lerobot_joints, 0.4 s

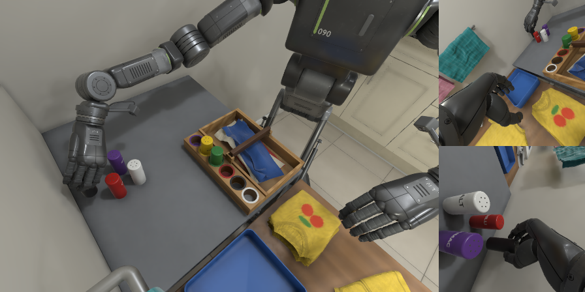R joints 54 30 -18 44 63 -52 -92, 700 -412 101, 53 -31 -79, 51 86 1, 30, tips 16 27 124, 22 72 125, 4 72 125, -12 66 121, -27 69 109. L joints 63 55 -60 105 77 -52 -1, 510 179 193, 12 -12 -99, -69 70 -17, 55, tips 15 -12 124, 21 -82 125, 4 -82 125, -13 -83 122, -27 -85 109. Torso joints 330. Base. Camera 810 -18 608, -58 -24 -78, -47 88 8
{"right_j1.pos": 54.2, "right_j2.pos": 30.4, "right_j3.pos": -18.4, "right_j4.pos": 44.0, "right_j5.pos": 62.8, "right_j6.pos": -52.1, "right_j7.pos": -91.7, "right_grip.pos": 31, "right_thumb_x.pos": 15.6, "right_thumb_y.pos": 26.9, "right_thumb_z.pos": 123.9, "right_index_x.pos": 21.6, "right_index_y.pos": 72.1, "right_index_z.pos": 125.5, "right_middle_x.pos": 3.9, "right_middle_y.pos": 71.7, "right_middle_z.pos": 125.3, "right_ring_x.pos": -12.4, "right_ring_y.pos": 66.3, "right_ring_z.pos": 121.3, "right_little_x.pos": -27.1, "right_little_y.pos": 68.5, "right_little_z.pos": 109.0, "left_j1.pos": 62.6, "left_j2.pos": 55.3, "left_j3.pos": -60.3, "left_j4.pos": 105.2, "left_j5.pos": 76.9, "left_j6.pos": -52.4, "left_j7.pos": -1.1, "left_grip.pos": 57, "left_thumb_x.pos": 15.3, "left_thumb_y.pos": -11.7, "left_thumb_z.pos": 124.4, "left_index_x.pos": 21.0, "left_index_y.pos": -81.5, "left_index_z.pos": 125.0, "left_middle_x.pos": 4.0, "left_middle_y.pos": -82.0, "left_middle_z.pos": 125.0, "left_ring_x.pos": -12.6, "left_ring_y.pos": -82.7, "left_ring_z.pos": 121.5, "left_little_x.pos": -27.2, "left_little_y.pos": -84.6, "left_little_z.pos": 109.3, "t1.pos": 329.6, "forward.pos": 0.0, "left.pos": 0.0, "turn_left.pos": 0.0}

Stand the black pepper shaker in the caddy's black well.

{"right_j1.pos": 54.3, "right_j2.pos": 28.9, "right_j3.pos": -16.1, "right_j4.pos": 41.4, "right_j5.pos": 61.2, "right_j6.pos": -52.3, "right_j7.pos": -93.9, "right_grip.pos": 16, "right_thumb_x.pos": 16.5, "right_thumb_y.pos": 38.7, "right_thumb_z.pos": 120.9, "right_index_x.pos": 21.2, "right_index_y.pos": 64.5, "right_index_z.pos": 124.1, "right_middle_x.pos": 4.1, "right_middle_y.pos": 67.2, "right_middle_z.pos": 124.1, "right_ring_x.pos": -12.5, "right_ring_y.pos": 66.2, "right_ring_z.pos": 121.3, "right_little_x.pos": -27.1, "right_little_y.pos": 68.4, "right_little_z.pos": 108.9, "left_j1.pos": 57.8, "left_j2.pos": 54.4, "left_j3.pos": -62.1, "left_j4.pos": 102.7, "left_j5.pos": 74.6, "left_j6.pos": -47.6, "left_j7.pos": -3.1, "left_grip.pos": 58, "left_thumb_x.pos": 14.6, "left_thumb_y.pos": -12.1, "left_thumb_z.pos": 124.4, "left_index_x.pos": 21.0, "left_index_y.pos": -81.3, "left_index_z.pos": 125.0, "left_middle_x.pos": 4.0, "left_middle_y.pos": -82.2, "left_middle_z.pos": 125.0, "left_ring_x.pos": -12.8, "left_ring_y.pos": -82.3, "left_ring_z.pos": 121.6, "left_little_x.pos": -27.2, "left_little_y.pos": -84.5, "left_little_z.pos": 109.4, "t1.pos": 369.7, "forward.pos": 0.1, "left.pos": -0.1, "turn_left.pos": 0.0}
